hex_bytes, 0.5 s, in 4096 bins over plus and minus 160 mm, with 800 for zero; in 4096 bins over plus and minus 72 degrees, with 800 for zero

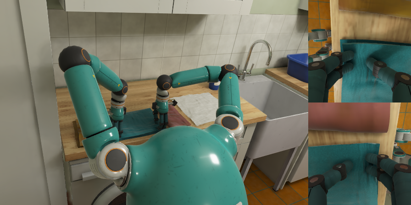R 94 714 1034, 0 100 1, 44 1 -90, 20, tips 0 -19 145, 12 18 147, -12 18 146. L -113 714 934, -6 100 -5, -42 2 91, 20, tips 0 19 145, 12 -18 147, -12 -18 147. Camera 738, 5 49 87, 99 -10 0

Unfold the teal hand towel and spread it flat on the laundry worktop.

7EB7C0806800800800FFF8008568028007B18048007B28027E9840804800800800FFF8007AA802800849803800849805
